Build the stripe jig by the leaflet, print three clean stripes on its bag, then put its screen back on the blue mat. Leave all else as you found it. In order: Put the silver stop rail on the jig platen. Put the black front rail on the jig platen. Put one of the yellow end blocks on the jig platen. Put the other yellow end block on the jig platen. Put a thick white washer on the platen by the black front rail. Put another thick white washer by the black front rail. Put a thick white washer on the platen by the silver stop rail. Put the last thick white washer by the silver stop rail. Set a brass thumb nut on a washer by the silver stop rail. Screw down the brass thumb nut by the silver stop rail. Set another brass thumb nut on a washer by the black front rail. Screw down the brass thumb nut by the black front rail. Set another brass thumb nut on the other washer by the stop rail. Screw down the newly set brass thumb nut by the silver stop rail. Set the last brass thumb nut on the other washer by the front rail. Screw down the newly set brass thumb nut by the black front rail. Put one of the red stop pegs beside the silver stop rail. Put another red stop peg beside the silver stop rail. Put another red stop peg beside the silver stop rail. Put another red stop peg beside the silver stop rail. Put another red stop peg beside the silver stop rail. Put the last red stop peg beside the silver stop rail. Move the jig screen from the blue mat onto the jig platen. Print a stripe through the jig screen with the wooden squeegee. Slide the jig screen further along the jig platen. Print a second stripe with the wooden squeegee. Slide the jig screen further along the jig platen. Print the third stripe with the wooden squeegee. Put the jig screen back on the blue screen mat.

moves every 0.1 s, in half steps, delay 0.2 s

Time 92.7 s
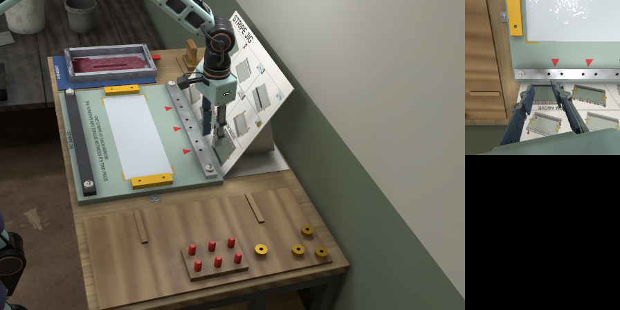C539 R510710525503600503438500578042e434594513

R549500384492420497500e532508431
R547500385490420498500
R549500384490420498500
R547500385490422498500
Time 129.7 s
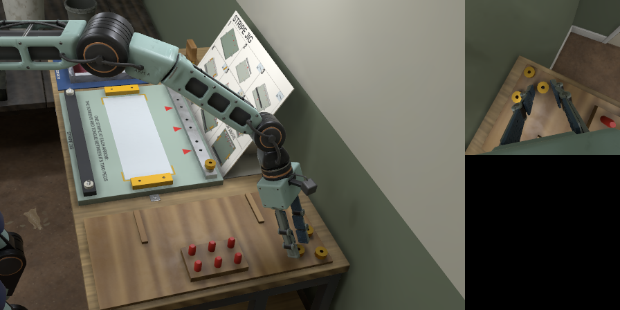C539 R561725455538590479450501413042e456623470

R500510500
R500510500
R500506500
hold
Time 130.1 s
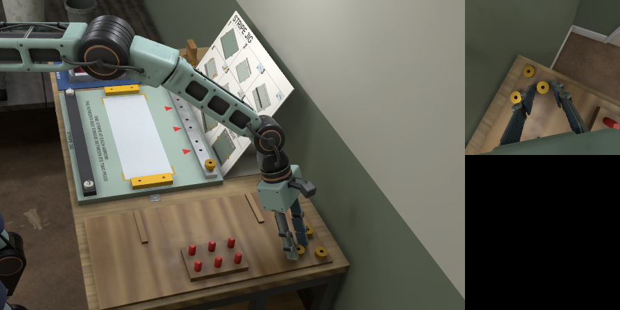C539 R561727455538590479450501413042e456625470

R500502500
R500502500500500500460
R500502500500500500460
R501502501500500500461
hold
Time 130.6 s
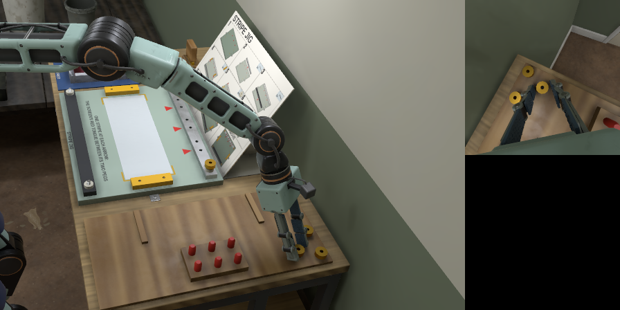C539 R561727455538590479450501413039e456625470

R500500500
hold
hold
hold
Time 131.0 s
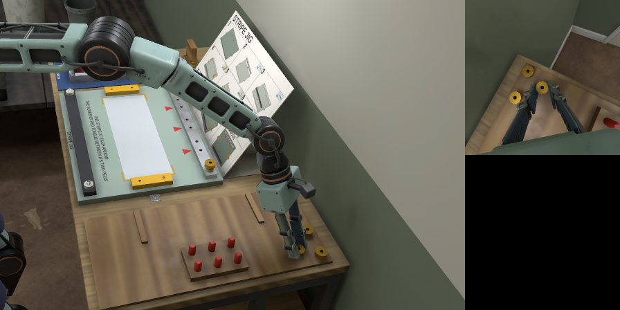C539 R561727455538590479450501413026e456625470

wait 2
R500500500500500500516
R500498500500500500490
R500498500500500500490
R500500500500500500466
hold
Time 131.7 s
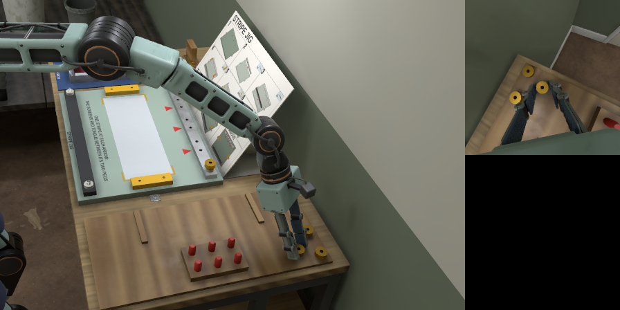C539 R561727455538590479450501413032e456625470

hold
hold
hold
hold
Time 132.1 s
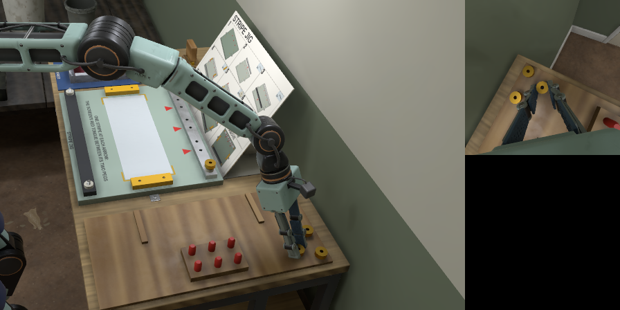C539 R561727455538590479450501413026e456625470

R500488500
R500470500
R497444503
R490430509
R472436523
R454450536500498500500
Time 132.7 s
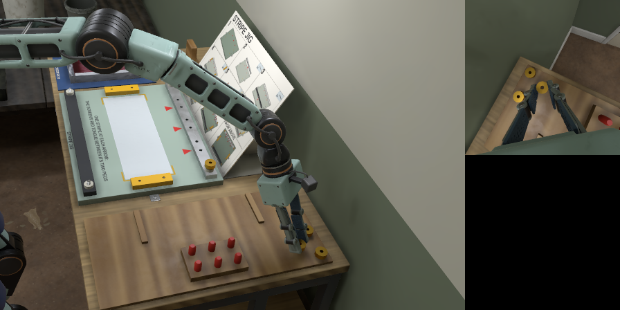C539 R561721455538590479450501413026e455620470

R433472554499496501500
R417490569500496503500
R408498574500496503500
R404500578500494503500
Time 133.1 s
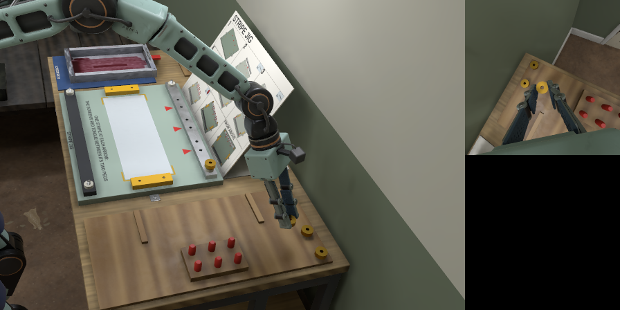C539 R551710463539590480452501412026e449602475

R402500580500494503500
R401502578
R401500578500496503500
R401500581500494503500
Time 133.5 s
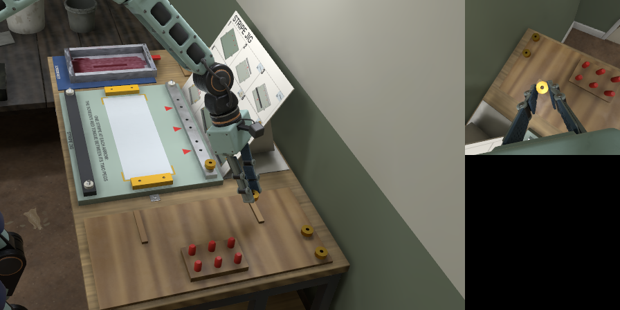C539 R531709480540590481455501411026e439587488

R402500580500494500500
R402502580500496500500e433476581
R404500578499496501500
R404500578499496501500
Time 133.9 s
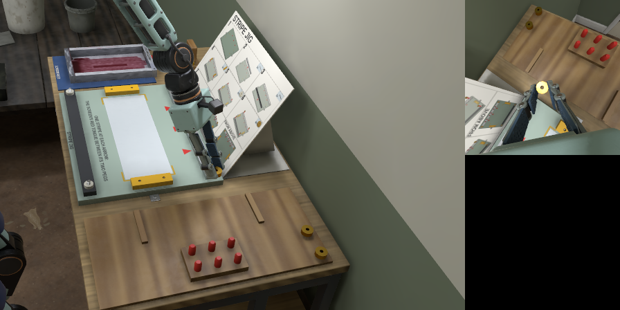C539 R509709497541590483459501409026e426578503

R402500577500496503500
R401500581500496503500
R402500580499494501500
R402500580500494500500
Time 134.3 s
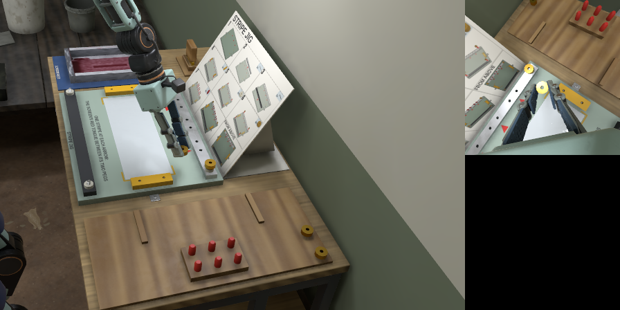C539 R490710512541590484461501408026e410574519

R404500578500496500500
R401500581500496500500
R402500580499494501500
R401500581e425500521
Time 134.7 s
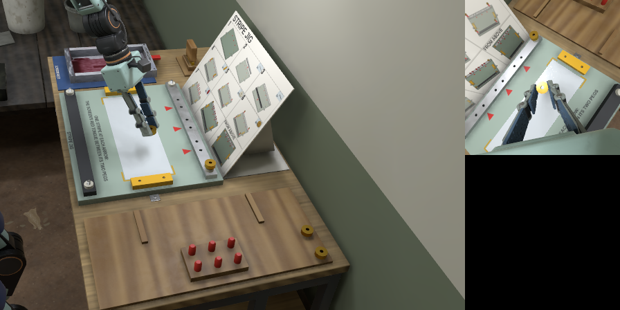C539 R466709531541590486465501406026e392572529

R405500577500496500500
R404502578500494500500
R404500578501494501500
R402500580501494501500
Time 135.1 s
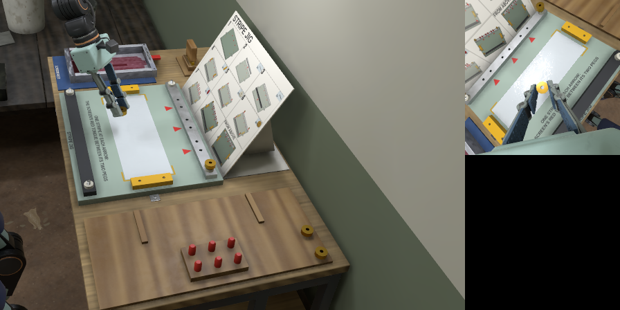C539 R444709549542590486469500405026e375573534

R403500581500494500500
R402500580
R411500572500496500500
R427502560501496501500e464516511
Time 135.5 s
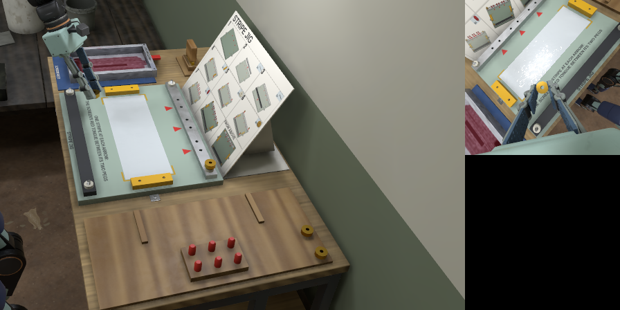C539 R423709566543590488473500404026e363574536

R447510545501496501500
R463520531
R481524517
R494520505
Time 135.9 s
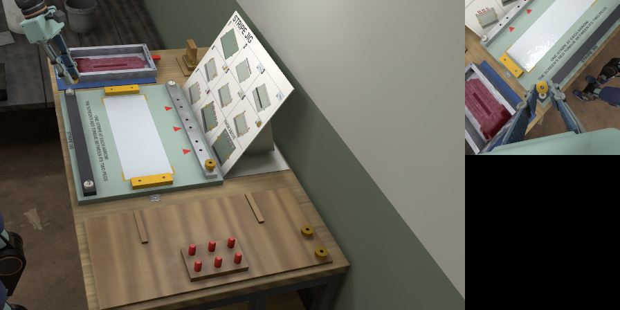C539 R406710579543590489475500403026e354578539

R499512501
hold
hold
hold
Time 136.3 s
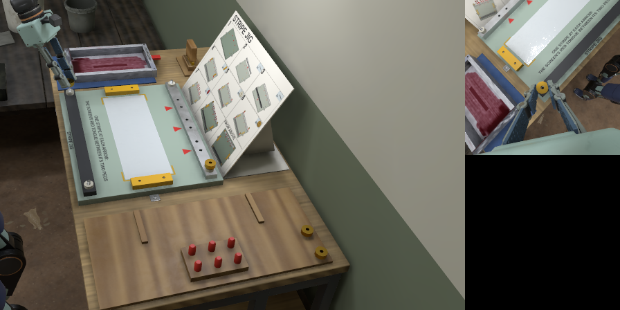C539 R404714581543590490476500403026e353581541

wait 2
R501504501
R501506504
R500508503
R500506500
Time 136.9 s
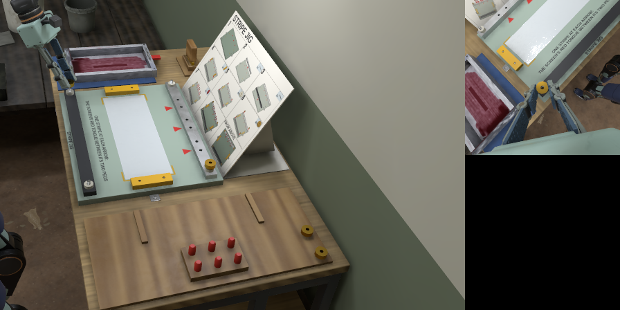C539 R404715581543590490476500403026e353581542

R500506500
R500506500
R500504500
R500504500
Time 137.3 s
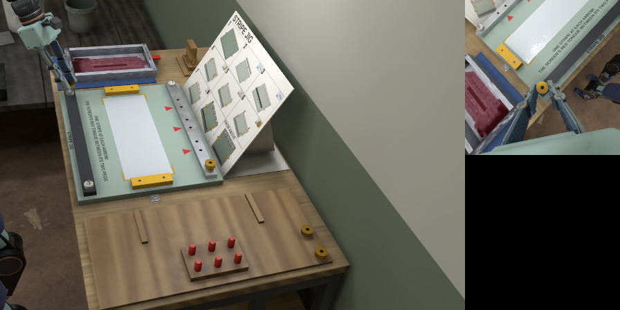C539 R404716582543590490476500403026e353582543

R500504500
R500506500
R500506500
hold
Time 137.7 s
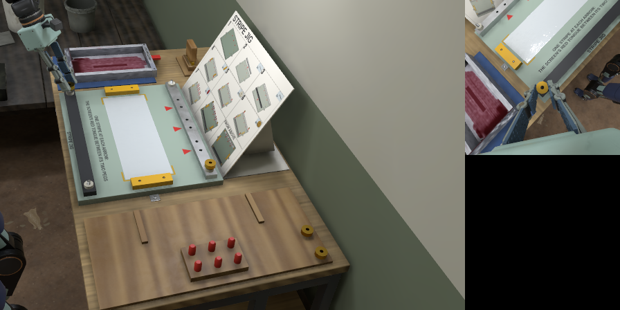C539 R404717582543590490476500403026e353583543

hold
R500500500500500500513
hold
hold
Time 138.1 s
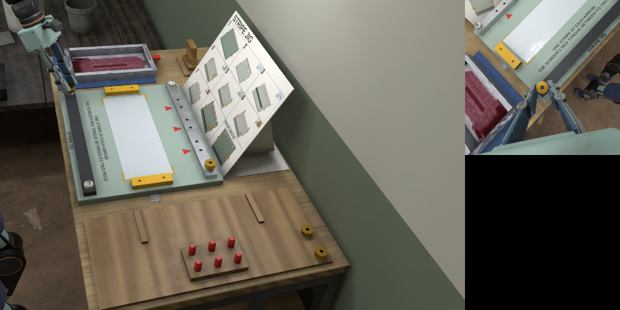C539 R404718582543590490476500403026e353584544

hold
R500500500500496503500
R499500499501478507500
R499500496502454514500
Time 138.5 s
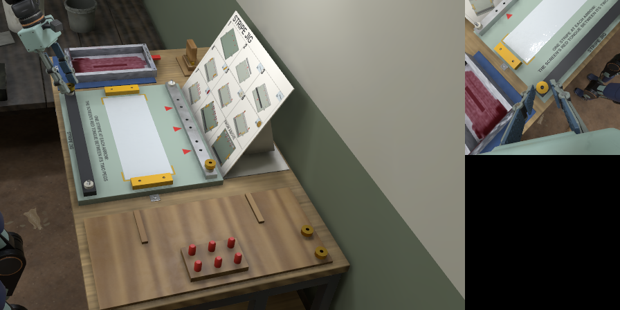C539 R404718582542590490476500403039e353584544

R500502494499428523500
R503502495497414527500
R504502499493416525500
R503500500490422522500e625484463
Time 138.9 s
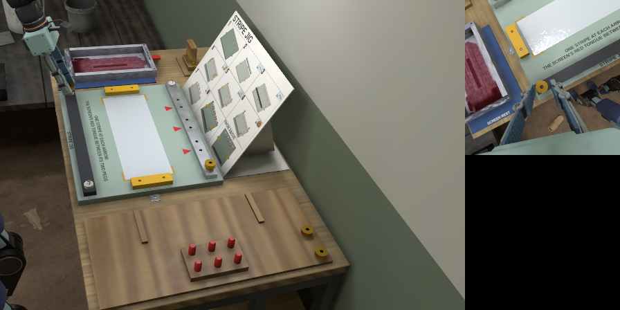C539 R404718581532595505517499401039e362577539

R504500502489424521500
R505502503485420519500
R507502505482418516500
R504502504482426513500
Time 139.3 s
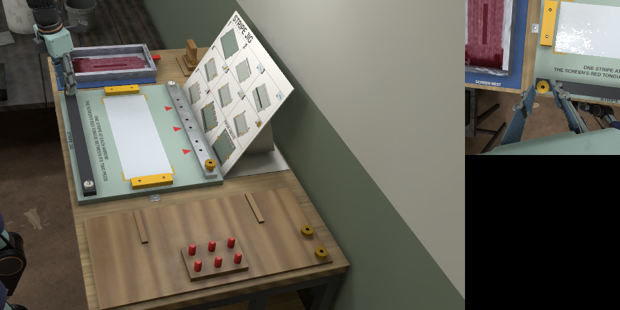C539 R405719581513599511565499424039e388573531

R503502503484440509500e558530496
R501502501491464505500
R499500501497486503461
R500500500
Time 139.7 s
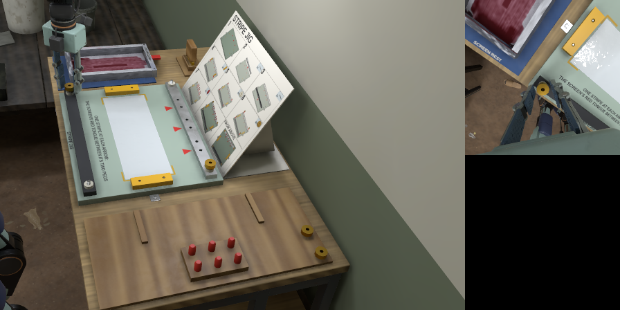C539 R406719582500600500596500472039e408579527

hold
hold
hold
hold
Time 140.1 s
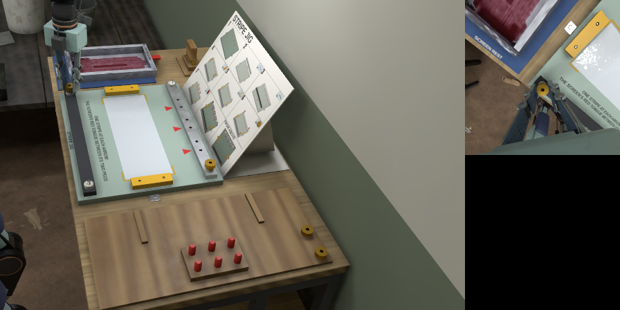C539 R406719582499600499597501475026e410580527

hold
hold
R499500501500526500500
R497500500500556500500
R497500500500586500500
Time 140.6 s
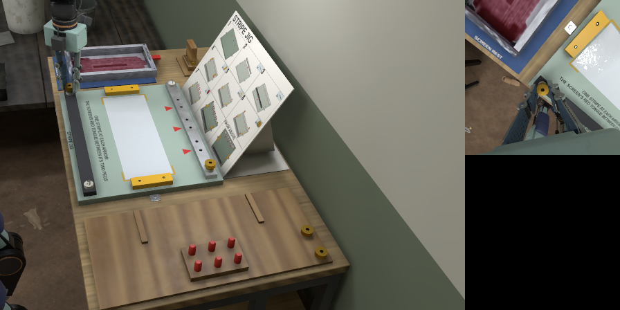C539 R406719582499600499597500475025e410580527

R497502500500604500500
R497502500500614500500
R497502500500616500500e451490517
R496502501500614500500
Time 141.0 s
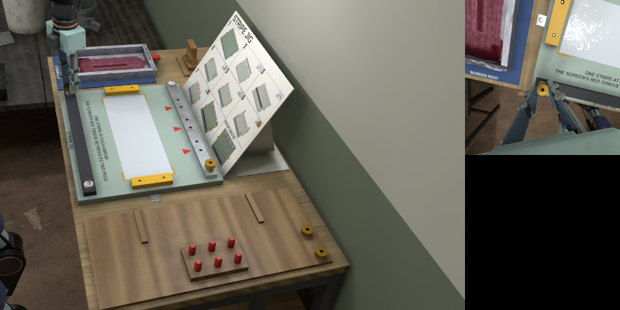C539 R406719581499600500567500426025e405579529

R496502501500616500500
R497502503500616500500
R497502503500616500500
R497502503501616499500
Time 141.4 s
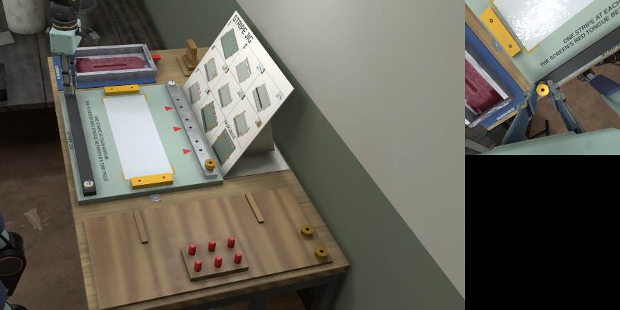C539 R406719581499600500487500401025e395577532

R497502503501614499500
R498502504500616500500e449504518
R500502503500614500500
R500502503500616497500
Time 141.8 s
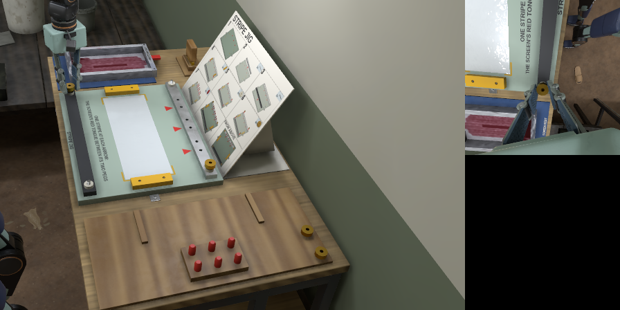C539 R406719581500600501416500446025e387577535

R500502503500616497500
R503502503500614497500
R503502503500614497500
R504502502500614497500
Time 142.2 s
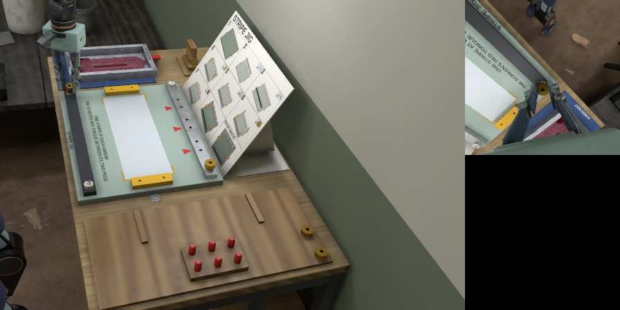C539 R406719581500600500404500528025e377578539

R504502502500618497500
R506502500500616497500e448520520
R504502499500616497500
R506502497499616496500
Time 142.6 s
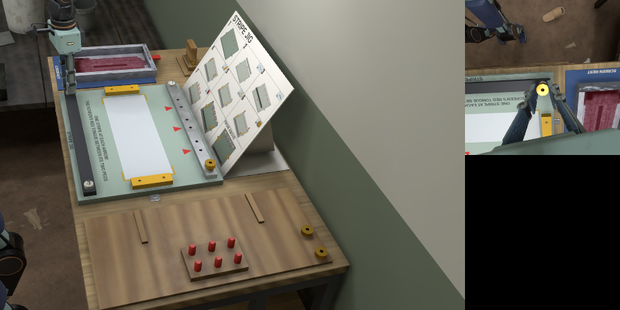C539 R405719582500600500458500591025e369580542

R506502497497618497500
R506502497497616497500
R506502495497616497500
R506502495497618497500e454532514
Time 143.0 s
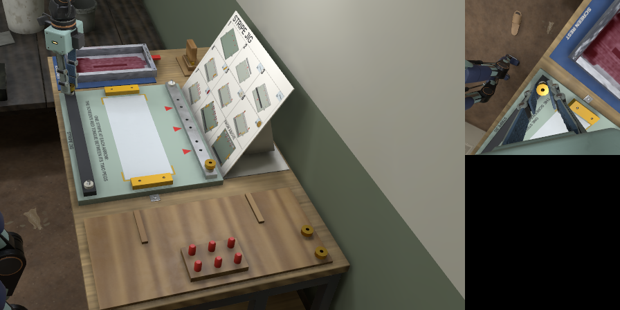C539 R405719582499600500542500591025e359585545

R505502493497616497500e457534515
R505502493497616497500e460532512
R505502493497610497500e464530511
R503500492497594497500e468526510
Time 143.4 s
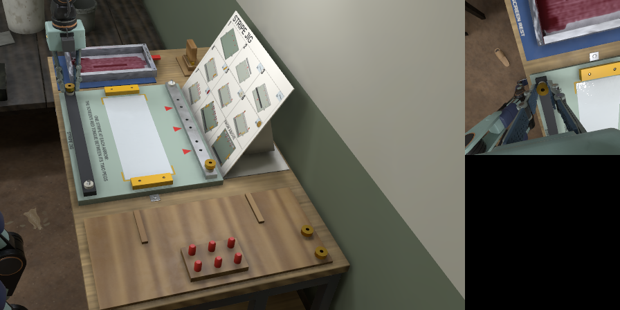C539 R405719582499600500596501527025e351590548

R502500493497572497500e474522507
R502500493499542499500
hold
hold
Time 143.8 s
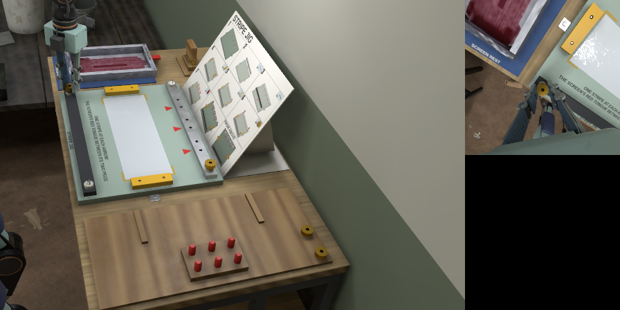C539 R406719582498600501592502460025e346595550

R500500500500500500500
hold
hold
hold
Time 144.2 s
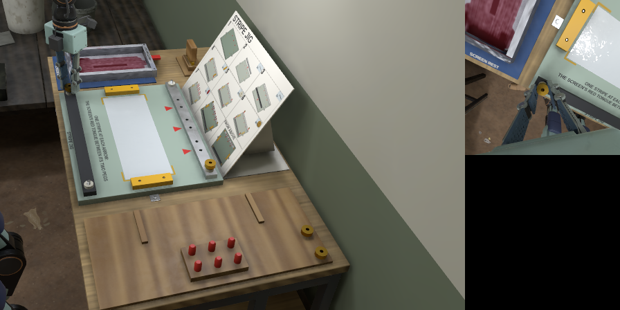C539 R406719582498600501589502454025e346595550

R500500500500500500513
hold
hold
hold
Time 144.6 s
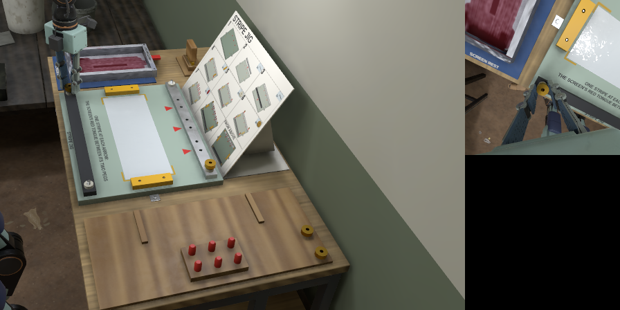C539 R406719582498600501589502454032e346596550

R500500500500498500500
R500500497499480499500
R502500493499454499500
R502500496497426500500
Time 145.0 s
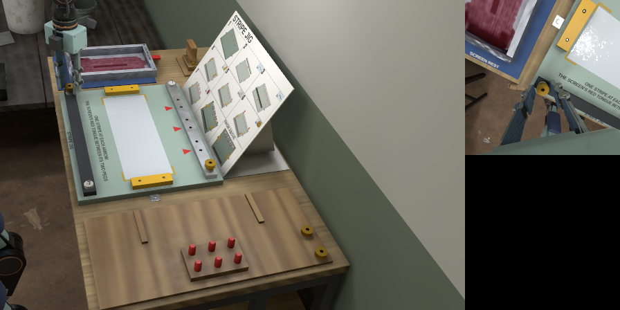C539 R406719582499600501590502456039e346596550

R501500499499404501500e522482494
R501500501499392501500
R499500499499388501500
R499500501500390500500
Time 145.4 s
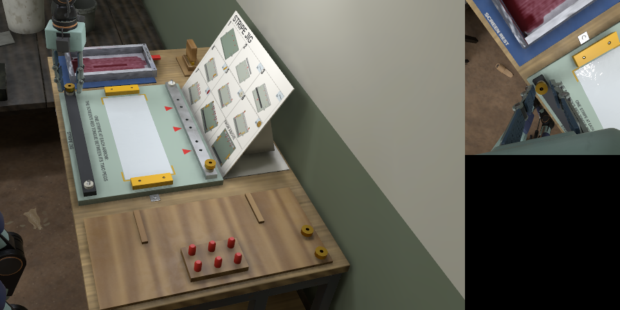C539 R406719582499600499599501515039e349592549

R500500500500390500500
R500500500499388501500e535478491
R501500501500392503500
R500500503500390503500
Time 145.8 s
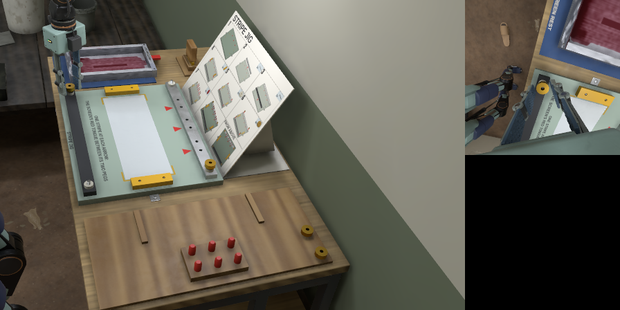C539 R406719582501600499555500583039e357586546

R500500500499390501500e536482486
R500500500500388500500
R499500501500388500500
R501498501499390501500
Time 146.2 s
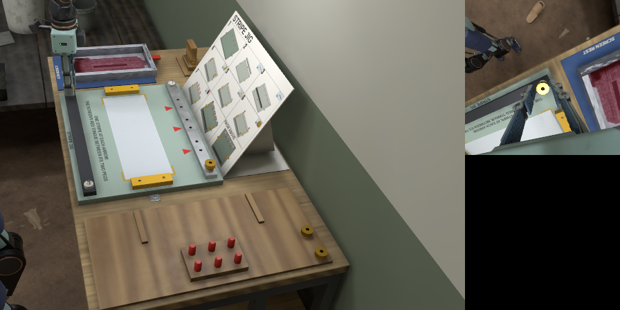C539 R406719582501600499477501597039e365582544

R500500500499390501500e537490488
R499500501499390501500
R499500499499390501500
R500500500500392500500
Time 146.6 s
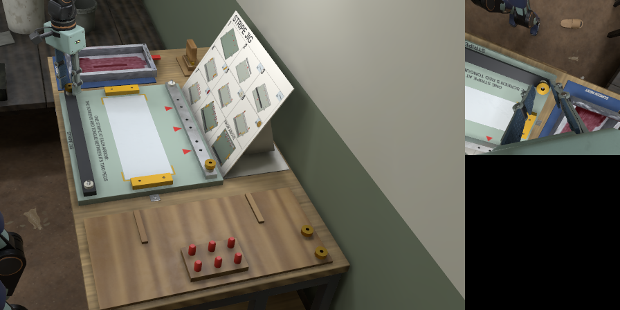C539 R406719582501600500412501547039e373579541

R501500501501390501500
R499500501499392501500
R500500500499390501500e536498489
R500500500500392500500
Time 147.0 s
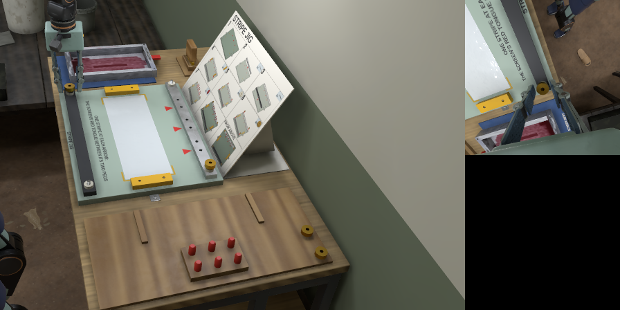C539 R406719582500600501406501466039e383577537

R500500500500392500500
R500500500499392501500
R499500501499392501500
R499500501501390501500
